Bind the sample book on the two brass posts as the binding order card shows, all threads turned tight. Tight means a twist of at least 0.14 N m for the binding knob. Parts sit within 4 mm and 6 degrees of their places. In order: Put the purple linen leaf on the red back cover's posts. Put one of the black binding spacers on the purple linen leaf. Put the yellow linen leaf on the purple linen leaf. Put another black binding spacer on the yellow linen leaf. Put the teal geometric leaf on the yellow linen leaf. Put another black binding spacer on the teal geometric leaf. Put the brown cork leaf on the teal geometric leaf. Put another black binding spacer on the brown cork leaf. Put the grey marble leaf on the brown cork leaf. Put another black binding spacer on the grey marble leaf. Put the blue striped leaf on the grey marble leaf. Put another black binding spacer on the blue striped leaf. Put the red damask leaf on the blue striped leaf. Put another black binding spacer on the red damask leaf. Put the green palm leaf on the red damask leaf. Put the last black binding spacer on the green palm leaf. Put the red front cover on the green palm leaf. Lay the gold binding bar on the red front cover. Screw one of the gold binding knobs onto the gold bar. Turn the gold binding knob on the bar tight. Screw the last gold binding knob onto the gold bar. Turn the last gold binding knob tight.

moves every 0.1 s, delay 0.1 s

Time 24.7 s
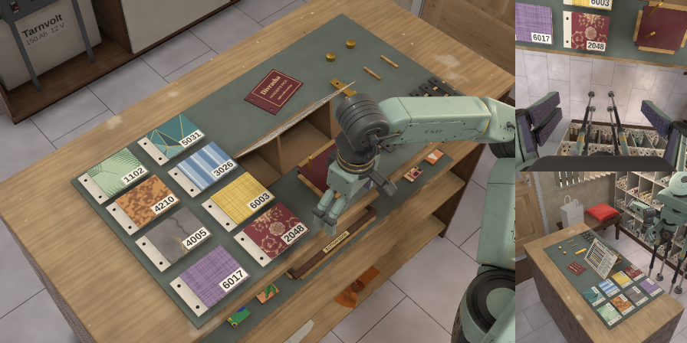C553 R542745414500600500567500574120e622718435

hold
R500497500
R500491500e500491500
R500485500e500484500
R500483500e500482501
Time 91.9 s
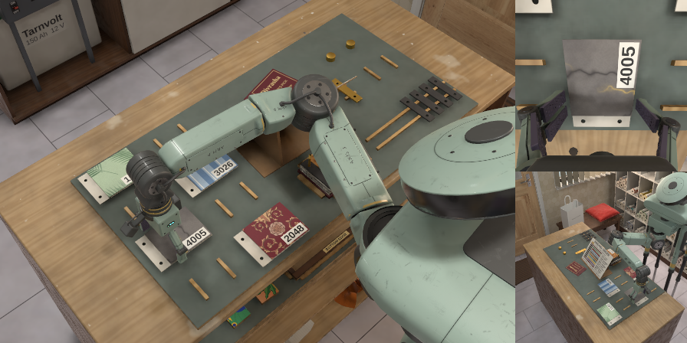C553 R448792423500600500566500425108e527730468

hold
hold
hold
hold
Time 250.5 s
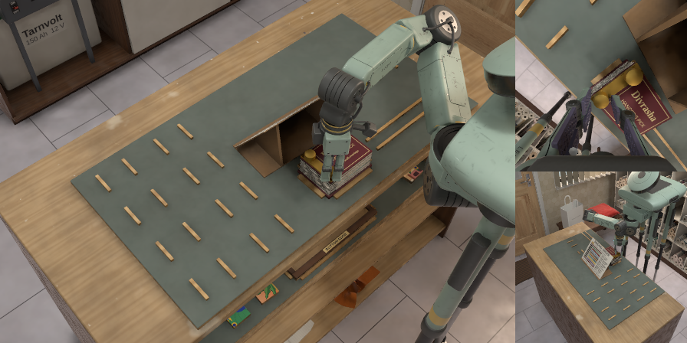C553 R540774460500600500490500599033e599733525

R500500500500517500500e508487496
R500500500500538500500
R500500500500550500500
R500500500500554500500e513478492
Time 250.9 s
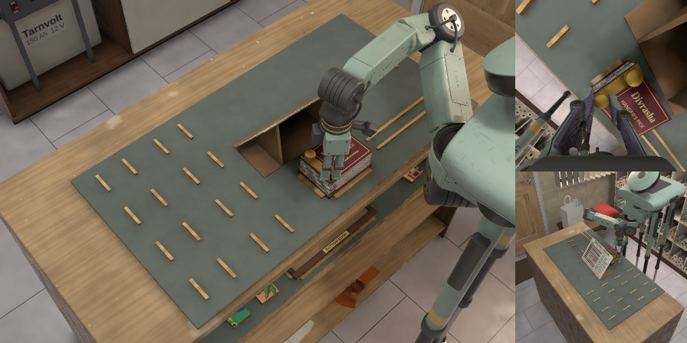C553 R540774460500600500503500600024e601729524

R500500500500555500500e505491496
R500500500500555500500e502497498
R500499500500554500500e501498499
R500499500500555500500e500500500
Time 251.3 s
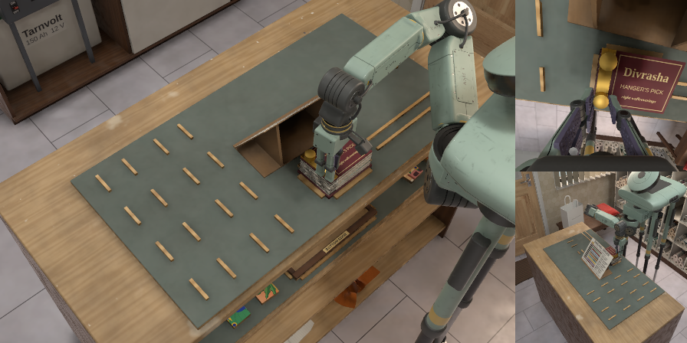C553 R540774460500600500571500570024e605723522

R500499500500554500500e498502501
R500499499500555500500e500499500
R500499499500554500500e501497499
R500499500500553500500e500499500
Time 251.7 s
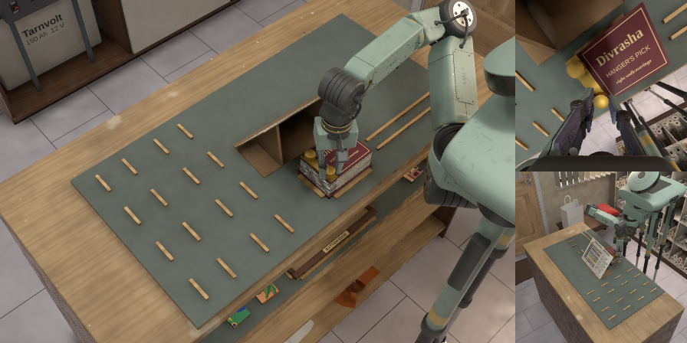C553 R540774460500600500600500500024e605723522

R500499500500554500500e499501500
R500499500500554500500e500498499
R500499500500554500500e501498499
R499499500500554500500e500499500
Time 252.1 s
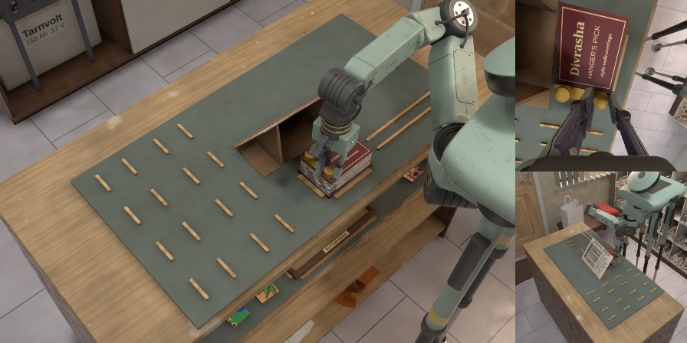C553 R540774460500600500565500424024e605722521

R499499500500554500500e499501500
R499499500500554500500e500498499
R500499500500554500500e501498499
R500499500500554500500e500500500
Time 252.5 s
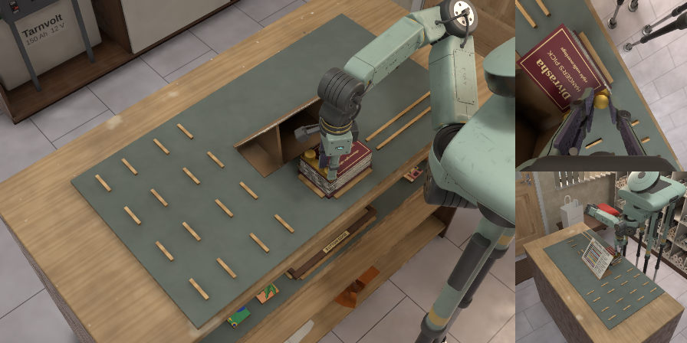C553 R540774460500600500505500400024e605722521

R500500500500555500500e500501500
R500500500500555500500e501498499
R501500500501556500500e501496498
R500500500501555500500e500499500
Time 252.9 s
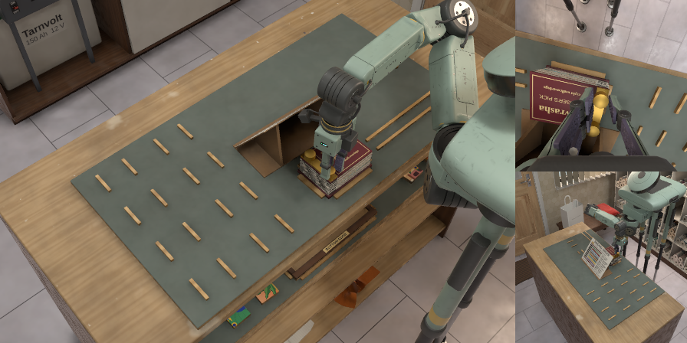C553 R540774460500600499434500425025e605722521

R500500500500553500500e499501500
R500500500499546500500e501500500
R500500500500537500500
R500500500500522500500
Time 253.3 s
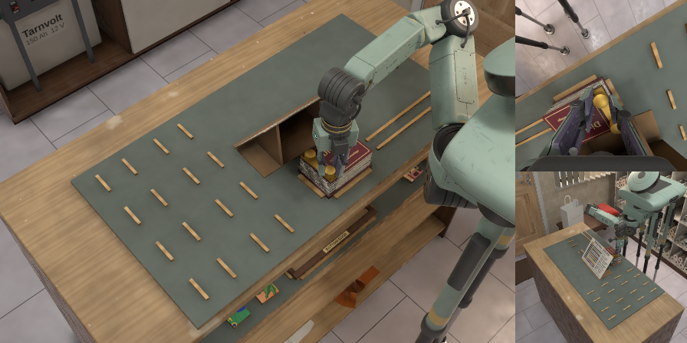C553 R540774460500600500401500486025e605722521

hold
R500500499499502500500
hold
R500500499500501500510
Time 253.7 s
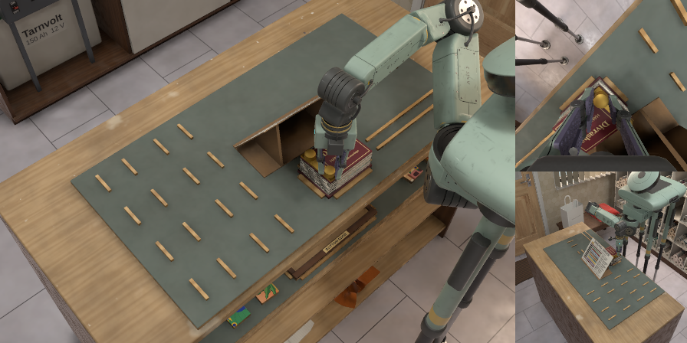C553 R540774460500600500400500505024e607719520

R500500499500501500509
hold
hold
R500498501500500500540
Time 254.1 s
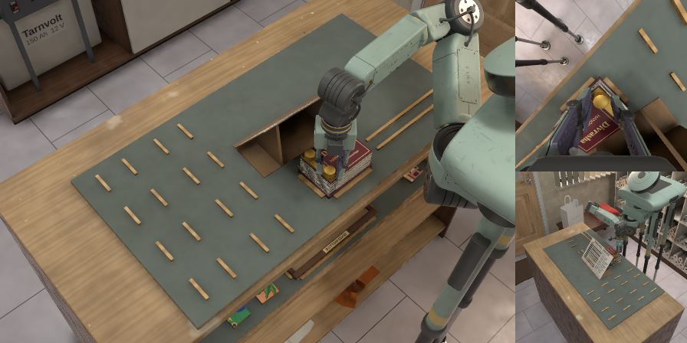C553 R540774460500600500400500506033e607719520

R500490500500500500540e499501501
R502480499500500500540
R507467492500500500540
R514458484500500500540
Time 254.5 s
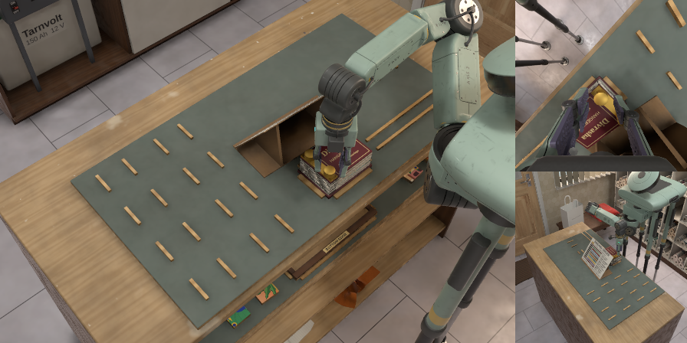C553 R540770460500600500400500506046e607719520

R523458474500500500536
R528465469
R525476473e501485491
R518485481e499492495
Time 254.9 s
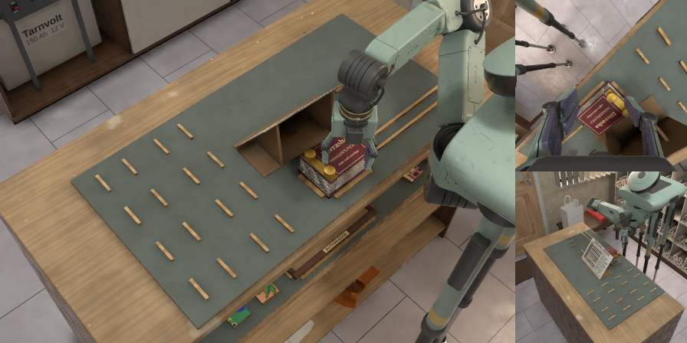C553 R548754451499600500400499506081e609710515

R509492490
hold
hold
hold
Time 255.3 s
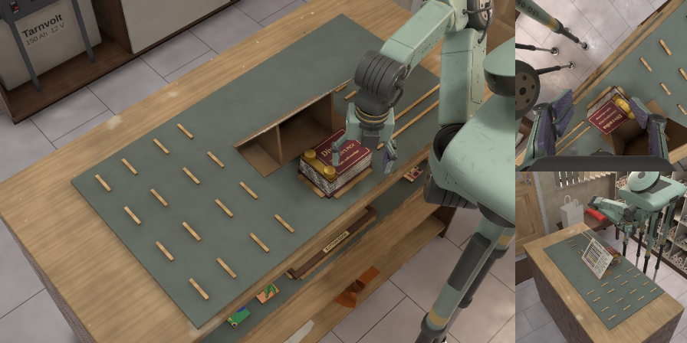C553 R552750445500600500400500506090e609708513

hold
hold
hold
hold
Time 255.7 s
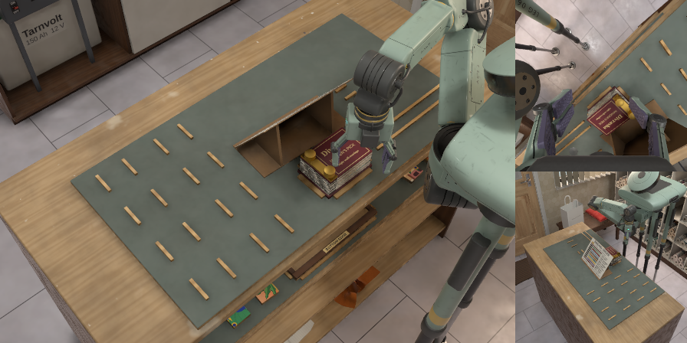C553 R552750445500600500400500506090e609708513

hold
hold
hold
hold
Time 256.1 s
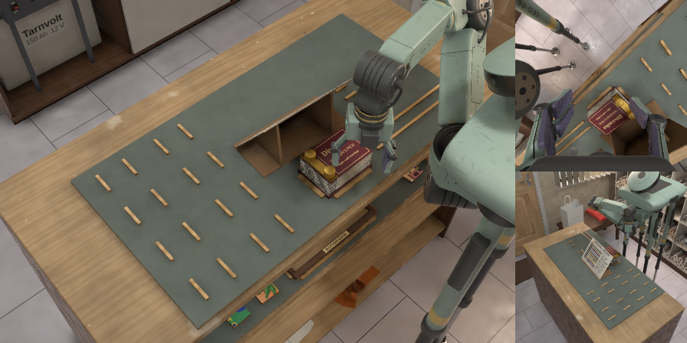C553 R552750445500600500400500506090e609708513

done
